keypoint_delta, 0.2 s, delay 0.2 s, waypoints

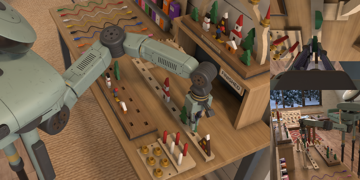R 232 913 777, 0 100 0, 90 0 43, 11. Base. Camera 1004, 0 69 72, 100 -1 0

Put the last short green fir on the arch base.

R417481510509499506490499497 B500500500
